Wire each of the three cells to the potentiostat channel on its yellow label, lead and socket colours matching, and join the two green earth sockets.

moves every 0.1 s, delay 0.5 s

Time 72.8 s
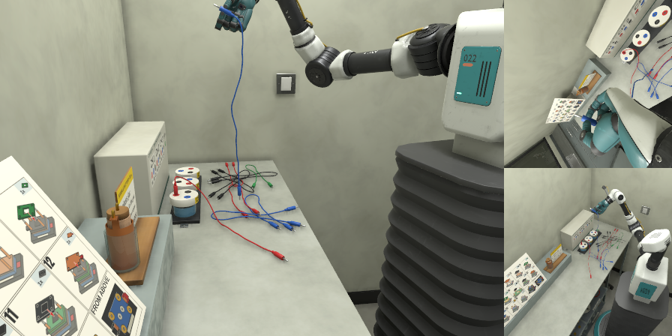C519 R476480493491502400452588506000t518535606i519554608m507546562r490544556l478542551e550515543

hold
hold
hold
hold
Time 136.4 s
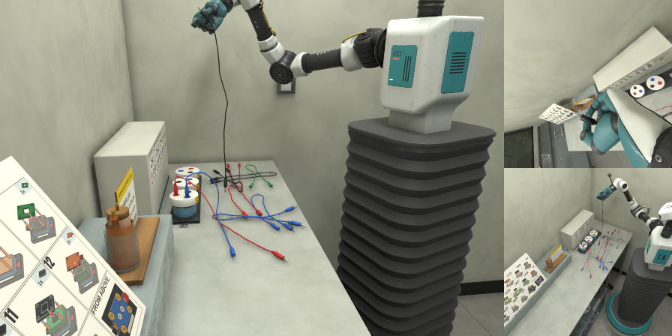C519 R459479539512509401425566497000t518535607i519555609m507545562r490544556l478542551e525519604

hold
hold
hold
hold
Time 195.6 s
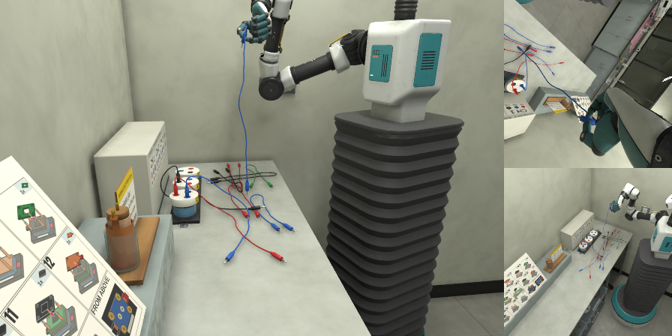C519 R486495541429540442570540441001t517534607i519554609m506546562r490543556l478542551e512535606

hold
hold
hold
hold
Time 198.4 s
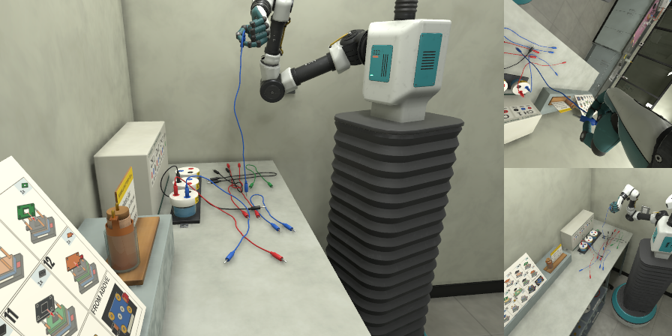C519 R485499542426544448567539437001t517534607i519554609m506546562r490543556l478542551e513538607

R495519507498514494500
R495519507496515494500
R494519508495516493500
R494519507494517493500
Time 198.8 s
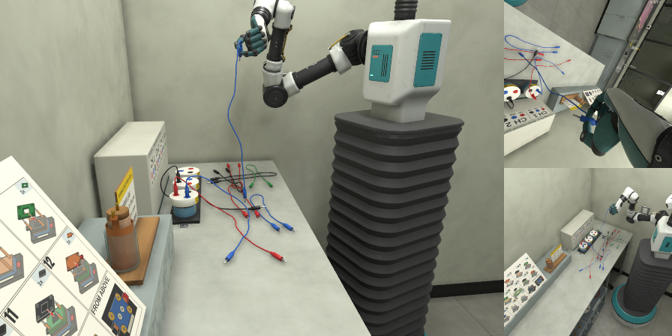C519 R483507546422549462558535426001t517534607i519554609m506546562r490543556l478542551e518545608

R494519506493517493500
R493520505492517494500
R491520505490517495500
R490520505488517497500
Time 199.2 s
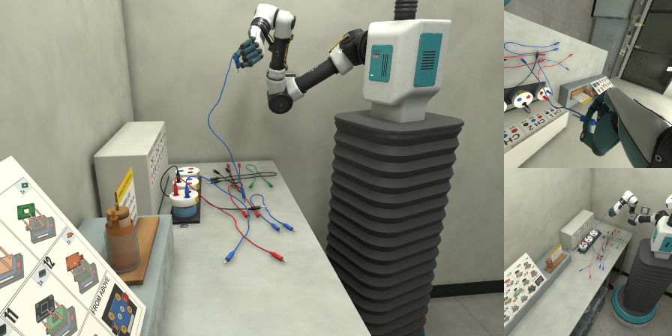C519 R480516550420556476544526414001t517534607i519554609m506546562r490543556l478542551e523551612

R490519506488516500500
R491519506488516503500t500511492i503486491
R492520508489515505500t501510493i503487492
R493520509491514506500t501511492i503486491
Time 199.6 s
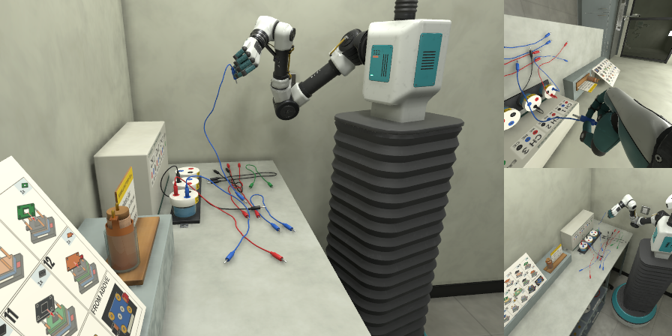C519 R476525554422562489523513404001t517534607i519554609m506546562r490543556l478542551e530558614

R493520507492512507500t501513491i504484489
R493520503493509507500t501516489i504482487
R492521497494505506500t502518488i505480485
R490520492495503504500t501514490i504483488r500501499
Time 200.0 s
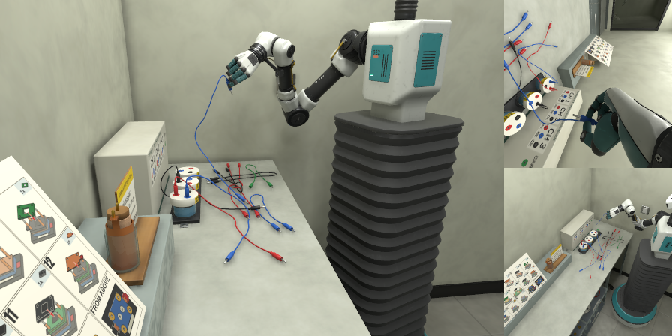C519 R472533557421561496503497400001t517534607i519554609m506546562r490543556l478542551e539564618

R488520488497501503500t501510493i503487492l500501500
R487520486500499503500
R486520484503497504500
R484520484506496504500l501500500
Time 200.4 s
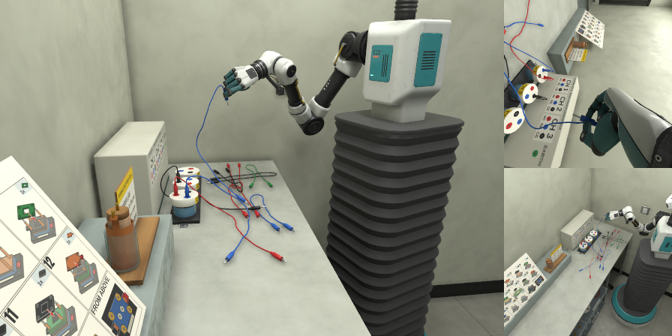C519 R469542561416554503487484402001t517534607i519554609m506546562r490543556l478542551e554573617

R483521484508495504500
R482520484510494504500
R481520484510493505500
R480520485509492505500
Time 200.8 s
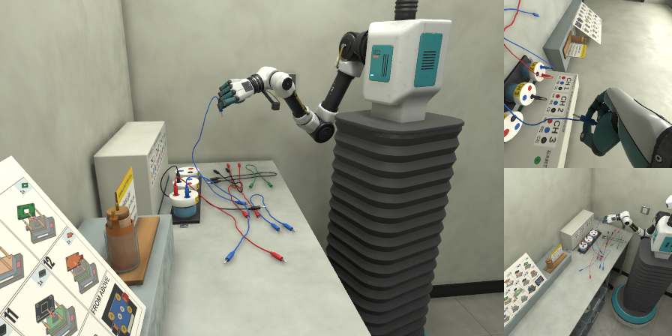C519 R463550557413550502486479403001t517534607i519554609m506546562r490544555l477542550e561579608

R480521487508492504500
R479519489507493504500t500511493i503486491r500499501
R478520492505493504500t500510494i503487492
R477520495503494504500t500512492i503485490
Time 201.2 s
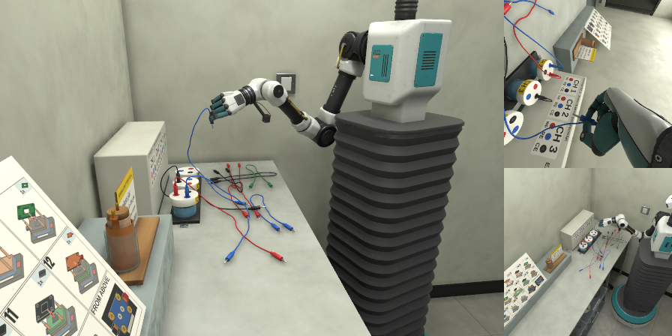C519 R456559551411545501493489401001t517534607i519554609m506546562r490544555l478542550e561580598

R476520500501495504500t501511493i503486491
R477519505500496503500t501513491i503484489
R479519511498498502500t501511493i503486491r500500499
R481519516497499502500t501510493
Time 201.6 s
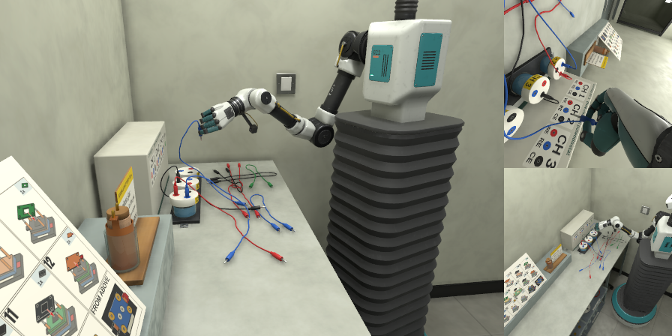C519 R446569544408538495506502400001t517534607i519554609m506546562r490543556l478542550e555578594

R485520520496500501500i503487492
R488519522495501500500i503487492
R492519521495501499500
R494518518496502498500
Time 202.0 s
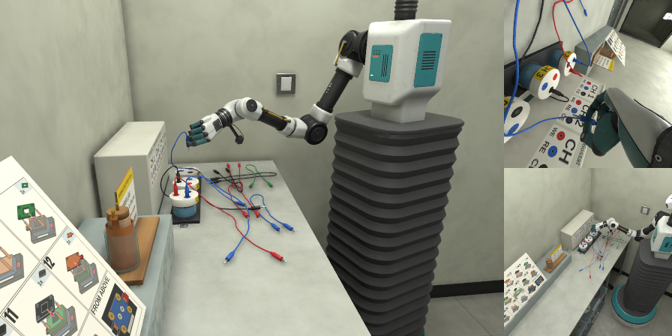C519 R435578545407534490512504401001t517534607i519554609m506546562r490543556l478542550e549575598

R497515511497501499500
R500510503
R502504500500500500500
hold
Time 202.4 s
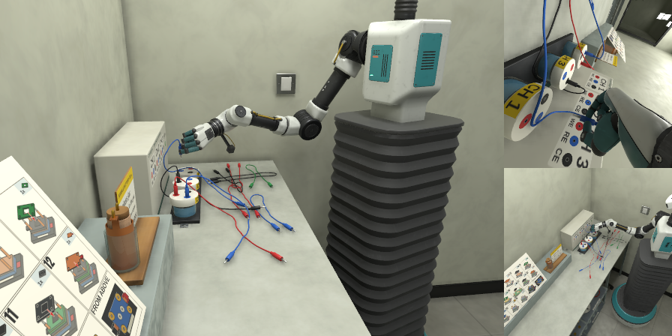C519 R428587554406533488512497401001t517534607i519554609m506546562r490543555l478542550e546573606

hold
hold
hold
hold
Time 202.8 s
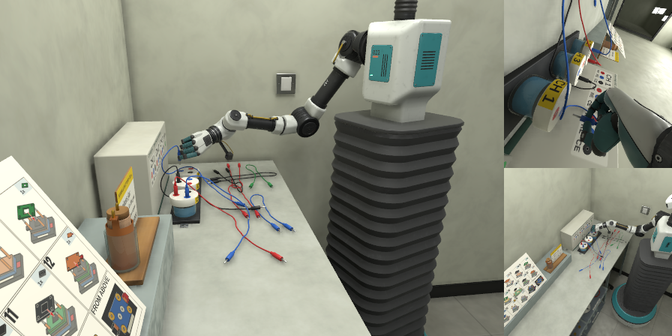C519 R427593558406533488511494401001t517534607i519554609m506546562r490543555l478542550e546572608

R501498500
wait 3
R501500500
R501502500501500501500
R502504500
R502504500
R502504500500500501500
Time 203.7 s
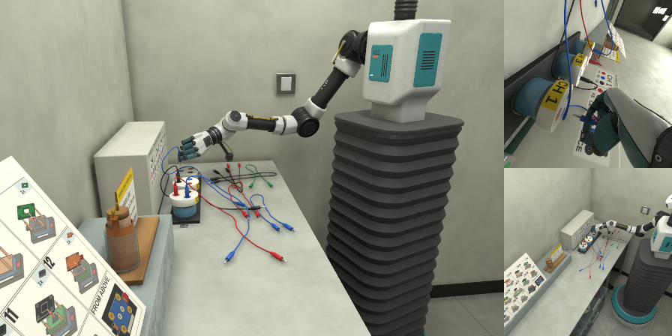C519 R427594558407534488510494401001t517534607i519554609m506546562r490543555l478542550e546572608

R502503500
R502504500
R501503500
R501503499
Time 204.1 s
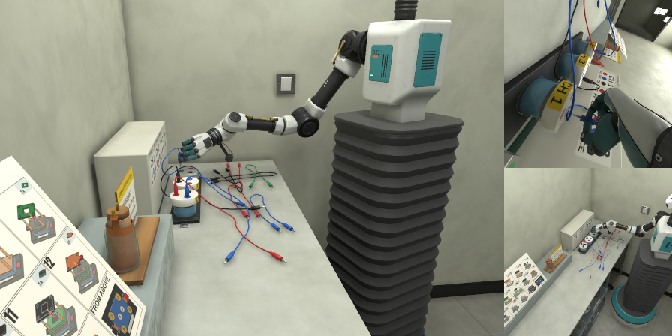C519 R427595558406533488510495401001t517534607i519554609m506546562r490543555l478542550e546572608

R501503499
hold
hold
hold
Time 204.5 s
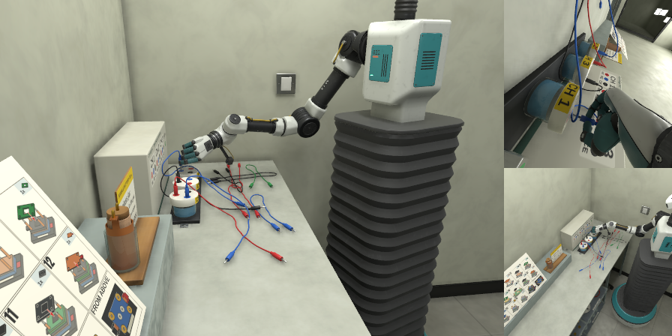C519 R427598559406532488510495401001t517534607i519554609m506546562r490543555l478542550e546572608

R502499500
R502502500
R501504500
R501505499t501511493i503486491
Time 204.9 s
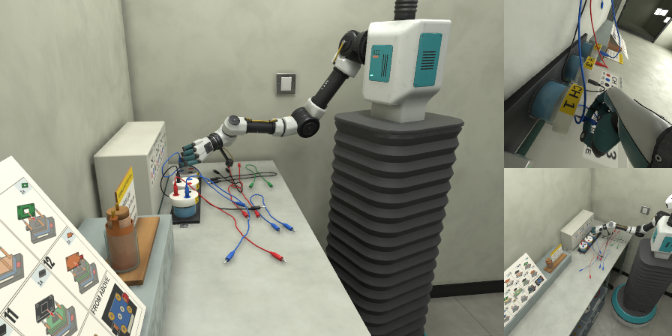C519 R427599558406532488510495401001t517534607i519554609m506546562r490543555l478542550e546572607

R501505500t502513491i504484489m500499501
R501504500t502516490i504482487
R501504501t503520487i505479484
R501505501t504522486i506477482
R501506502t504524484i506475480
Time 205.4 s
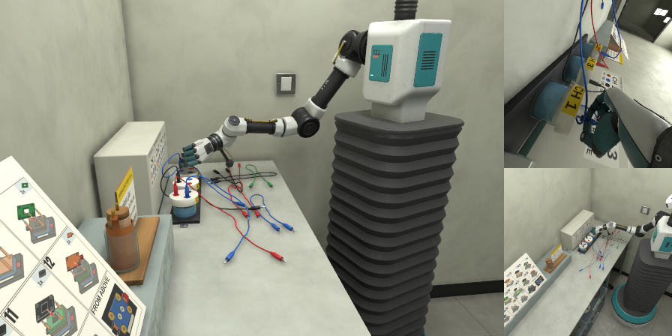C519 R427600559406532488510495401001t517534606i519554609m506546562r490543555l478542550e546572607

R502507502
R501507503t504524483i506475479
R501507503
R501508503
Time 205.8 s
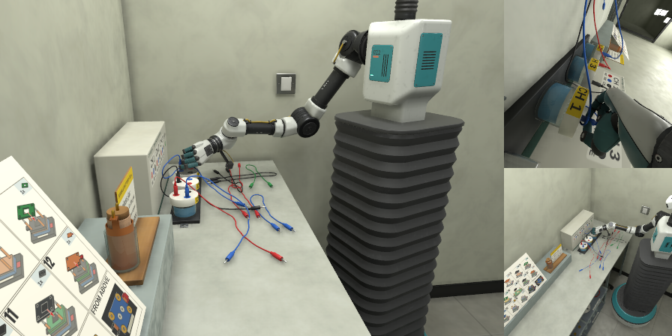C519 R427602559406532488511494401000t517534606i519554609m506545563r490543555l478542550e546572607

R501509504
R501510504
R501512505
hold
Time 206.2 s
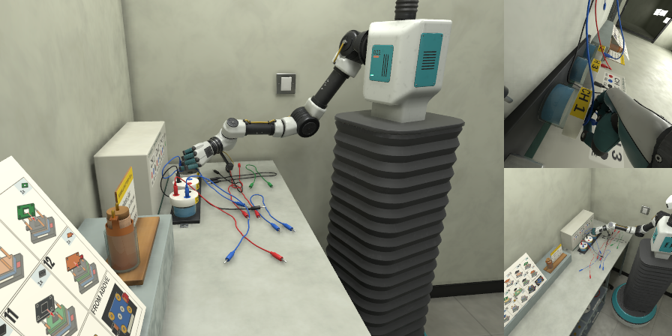C519 R427603559406532488511494401000t516535606i519554609m506545563r490543555l478542550e545572607

R501512505
R500499500501500499500
hold
hold
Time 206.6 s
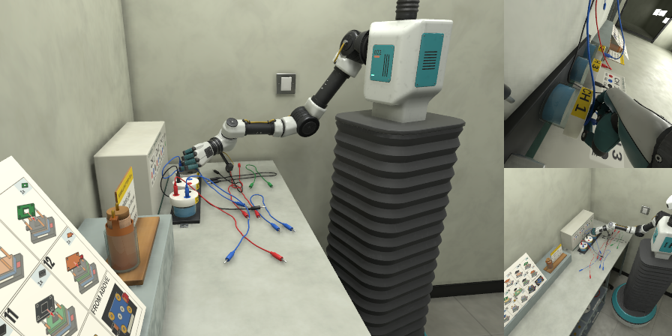C519 R427603559406531488511494401000t515536606i519555609m506545563r490543555l478542550e545571607

hold
hold
hold
R502499501501500500500t505522486i506475480r500500501l500499501
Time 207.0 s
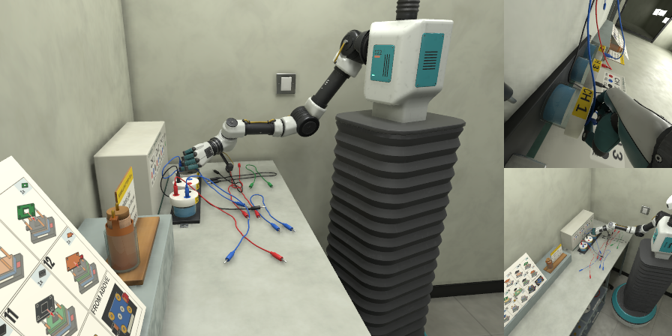C519 R427603559406532488510494401000t516536606i519555609m506545563r490543555l478542550e545572607

R502498500t503513493i503486489m500499504r500499504l501498503
R502498500t502501498i500501496m500498508r500498508l501498506
Rt502495501i499508498m500499506r500498505
R505495500t502494502i499509499m500500504l500499503
R509490500t501494502i499507500m500500502r500500502l500500502
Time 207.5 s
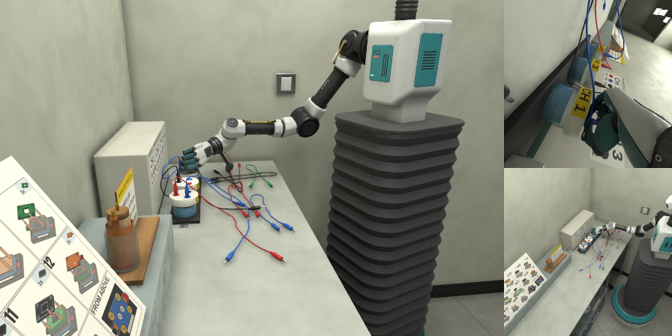C519 R427603559406532488510494401000t516536606i519555609m506545563r490543555l478542550e545572607

R516482501t500498500i500502501m500500502l500500502
R522476501502499501500t499495499i499505500m500500504r500500502l500500502
R525475501507494500500t498485502i498516503r500500502l500500502
R523479501513488499500t497482510i498519511
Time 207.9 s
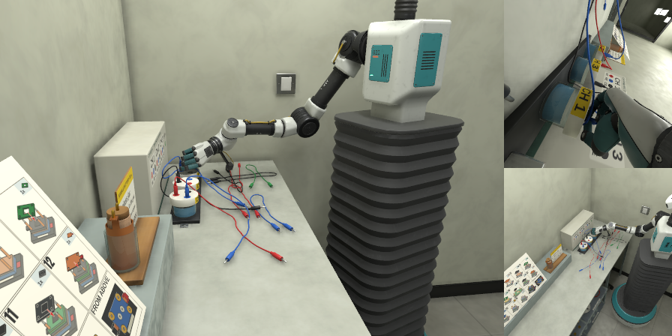C519 R427603559406532488510495401001t517535606i518558607m506543569r490541562l479540556e546572607

R519487501518483498500t497484511r500500502
R516494501520481497500i499508508l501499501
R516497500520479497500
R516499500520478496500t499498501
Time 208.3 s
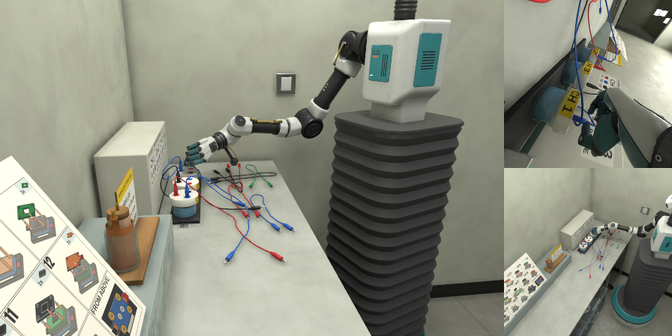C519 R434596559406532488512497401013t517527607i517567608m506543573r490541564l478540558e552574613

R518499501519477495500t501499501
R519499501517477494500
R519500502516476494500
R517500502514476494500
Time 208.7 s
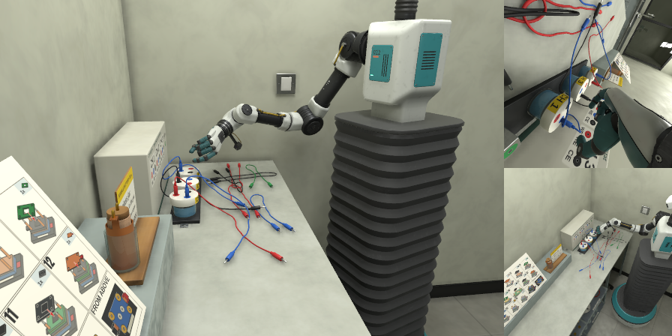C519 R441592560411539477532518407040t514509618i515585619m506543574r490541566l479539559e551571618

R513500501510480494500
R509499500506485496500
R505499499503492498500
hold
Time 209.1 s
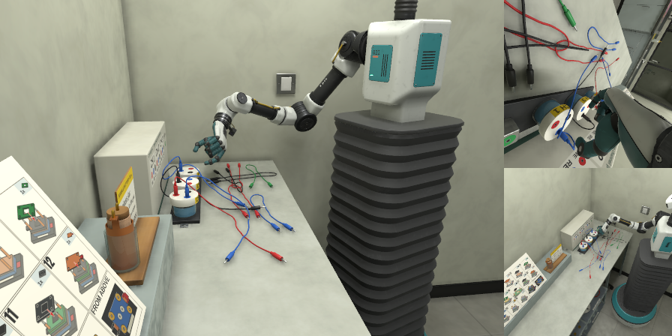C519 R449593560424552462560537429042t515507619i515586621m506543574r490541566l479539560e544568617

hold
hold
B500500503
B500500511
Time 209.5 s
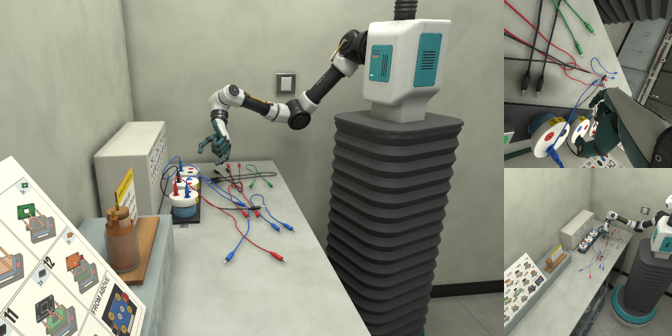C519 R455594560441564451581541457042t515507619i515586621m506543574r490541566l479539560e537565612

B500500523
B501500536
B501500547
B501500557
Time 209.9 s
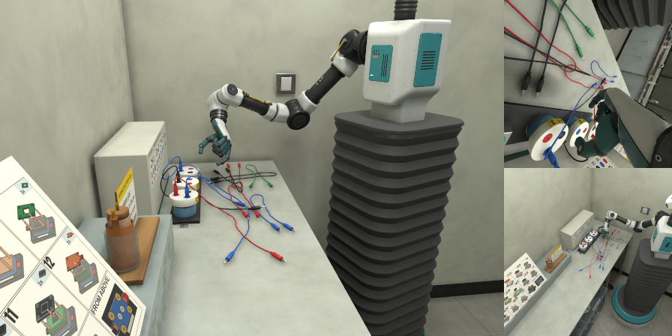C519 R455594560442565450581541458042t515507619i515586621m506543574r490541566l479539560e537565612

B501500566
B501500571
B501500575
B501500578
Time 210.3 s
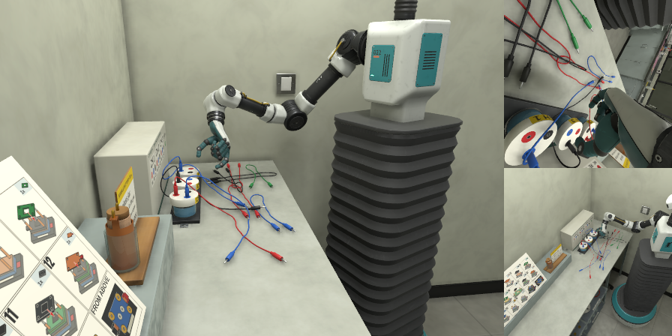C519 R455594548446564446584541465042t515507619i515586621m506543574r490541566l479539560e534565607

B501500579
B500500576
B501499572
B501499566
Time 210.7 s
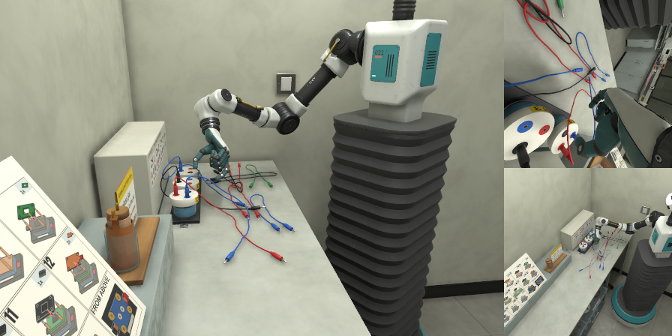C519 R458594517458565436590541482042t515507619i515586621m506543574r490541566l479539560e524565592

B501500560
B500500548
B500500538
R502498501500500500500 B500500527
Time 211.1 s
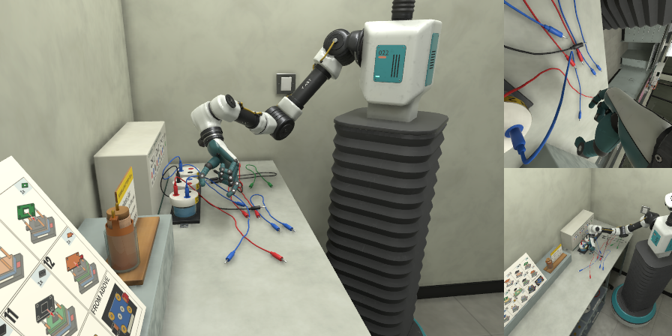C519 R471594480475565428591541505043t515507619i515586621m506543574r490541566l479539560e516565566

R501498501 B501500514
hold
hold
hold
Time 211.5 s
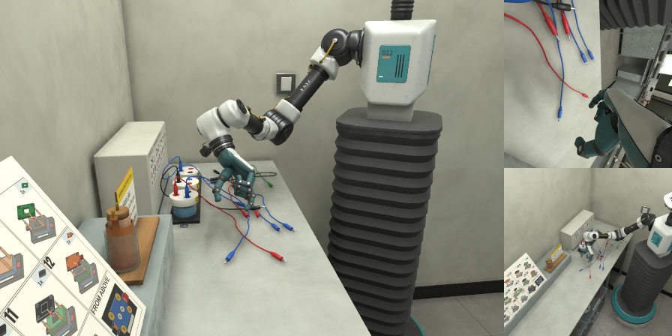C519 R482594461486565425589541518043t515507619i515586621m506543574r490541566l479539560e514565555

hold
R499495511502501497500
R496493524505502495500
R491490540509501495500
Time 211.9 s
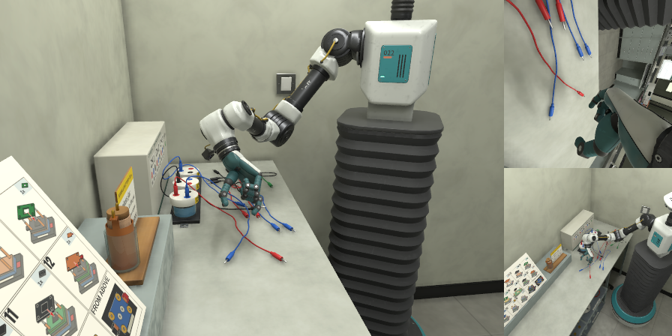C519 R486594456489565425589541522043t515507619i515586621m506543574r490541566l479539560e514565549

R488489551512499497500
R487490557515499499500
R487493557518499500500
R487495556519499501500
